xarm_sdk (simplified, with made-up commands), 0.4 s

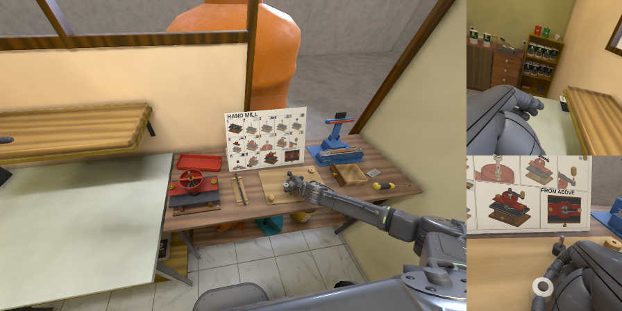R 514 -329 15, 29 41 -86, 82 -58 0, 9, tips 15 23 91, 15 53 92, 5 37 55, -8 35 49, -18 33 45. L 398 420 482, 79 25 -56, 30 -95 0, 81, tips 13 10 103, 18 -89 104, 3 -89 105, -11 -90 102, -24 -88 86. Base. Head -9 46. Camera 132 -13 668, 69 -10 -72, -15 -99 0
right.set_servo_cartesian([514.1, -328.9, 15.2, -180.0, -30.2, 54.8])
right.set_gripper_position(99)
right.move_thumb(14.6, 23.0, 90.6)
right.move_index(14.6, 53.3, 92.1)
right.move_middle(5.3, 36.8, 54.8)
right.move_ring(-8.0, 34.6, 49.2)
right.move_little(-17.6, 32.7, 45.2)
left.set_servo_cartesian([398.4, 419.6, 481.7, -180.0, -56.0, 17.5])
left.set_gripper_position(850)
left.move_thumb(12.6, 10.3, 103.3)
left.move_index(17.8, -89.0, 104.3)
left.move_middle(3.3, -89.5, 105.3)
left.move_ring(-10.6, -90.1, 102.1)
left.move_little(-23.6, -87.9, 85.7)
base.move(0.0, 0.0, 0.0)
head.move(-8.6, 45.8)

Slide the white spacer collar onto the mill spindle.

right.set_servo_cartesian([516.1, -250.9, 65.9, -179.9, -30.2, 63.9])
right.set_gripper_position(0)
right.move_thumb(14.4, 25.0, 89.1)
right.move_index(15.3, 47.3, 89.3)
right.move_middle(5.3, 37.6, 54.2)
right.move_ring(-8.8, 35.3, 48.6)
right.move_little(-17.5, 33.5, 44.4)
left.set_servo_cartesian([398.1, 419.5, 481.9, -180.1, -56.0, 17.6])
base.move(0.0, 0.1, 0.0)
